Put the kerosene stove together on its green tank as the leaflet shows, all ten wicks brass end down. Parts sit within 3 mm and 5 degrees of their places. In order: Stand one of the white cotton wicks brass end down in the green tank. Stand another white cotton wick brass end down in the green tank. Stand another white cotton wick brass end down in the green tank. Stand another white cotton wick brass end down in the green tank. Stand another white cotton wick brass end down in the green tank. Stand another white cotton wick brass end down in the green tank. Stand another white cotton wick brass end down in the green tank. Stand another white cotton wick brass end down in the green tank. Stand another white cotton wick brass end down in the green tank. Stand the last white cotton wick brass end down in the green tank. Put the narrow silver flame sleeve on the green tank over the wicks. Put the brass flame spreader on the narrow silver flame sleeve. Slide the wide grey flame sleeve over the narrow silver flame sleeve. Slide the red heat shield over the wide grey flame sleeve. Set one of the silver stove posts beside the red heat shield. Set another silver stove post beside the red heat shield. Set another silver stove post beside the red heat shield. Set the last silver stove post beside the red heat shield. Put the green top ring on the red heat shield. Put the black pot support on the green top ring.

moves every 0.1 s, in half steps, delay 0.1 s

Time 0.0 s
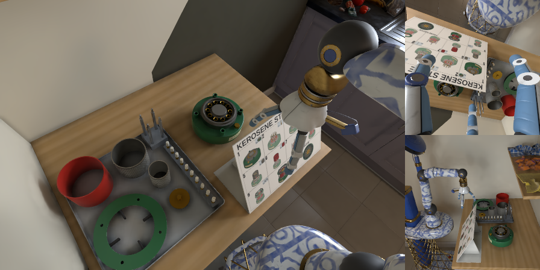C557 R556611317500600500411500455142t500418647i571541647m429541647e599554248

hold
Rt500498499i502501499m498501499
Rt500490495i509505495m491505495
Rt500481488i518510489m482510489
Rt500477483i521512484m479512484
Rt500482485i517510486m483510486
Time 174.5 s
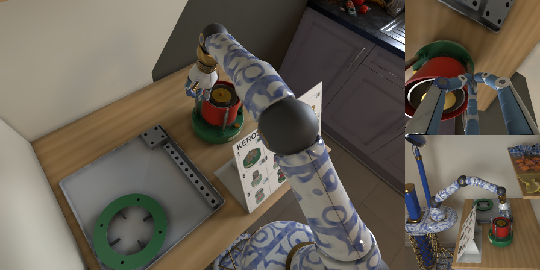C557 R504647384486598514447481583006t500490645i510506645m490506645e541576300

R502500499
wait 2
R500498500t500510495i486493492m515491491
Rt500504498i494497497m506496497
Rt500499500i501500500m499500500
R500494500i501501500m499501500
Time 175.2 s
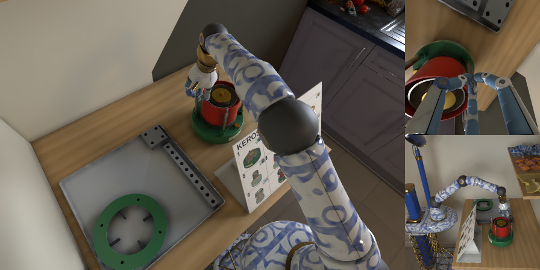C557 R504647384486598514447481583007t500489646i510506645m489506646e541575300

R500480500t500499500i501501500m499501500
R501462502t500498499i501501499m499501499
R503450500i502501499m498501499
R500446500t500497500i502501500m498501500
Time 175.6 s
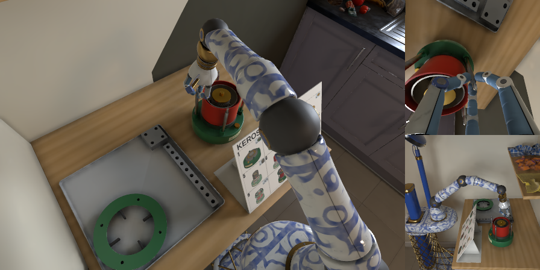C557 R504640384486598514448481583012t500487645i512507645m487507645e542574300

R498442497500496500500t500491501i507504501m493504501
R494436489500492500500t500486501i512507501m489507501
R484434467500486497500t500482501i516509501m485509501
R471440444501480494500t500482501i517510501m483510501
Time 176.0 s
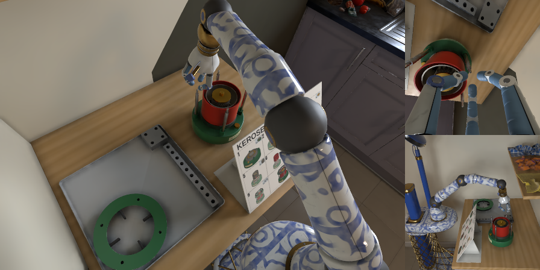C557 R503628382486598513444481581032t500476646i520512646m479512646e544571298

R459462423501476494500t500482500i517510500m483510500
R455488411501472494500t500482500i517510500m483509500
R454510406499470493500t500482500i517510500m483509500
R454524406499468493500t500485500i513508500m487507500
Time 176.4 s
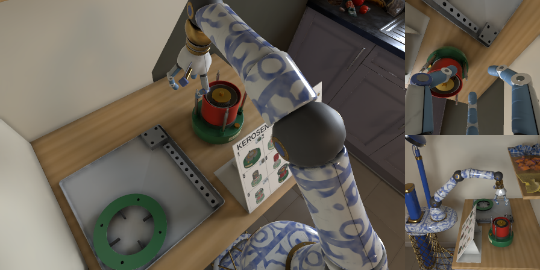C557 R495622365487598512429483568078t500453647i541523647m459523647e542563285

R455534411499468493500
R456536412499466493500
R459538415499466493500e488490459
R461538421499466493500e486494463
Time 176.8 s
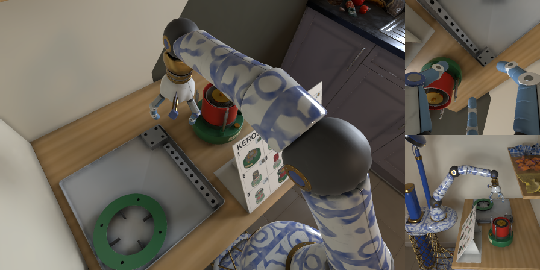C557 R486630345490599509414487549101t500441647i551529647m449529647e541558275

R462540423499466493500
R462540423498466494500
R462540423498466494500
R461540424498466494500
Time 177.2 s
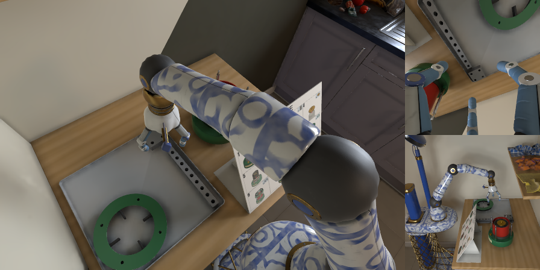C557 R477639328493600507403492525101t500441647i551530646m449529647e539558269

R461542421498466494500
R461544421498466497500
R460546420498466497500
R460548420496466495500
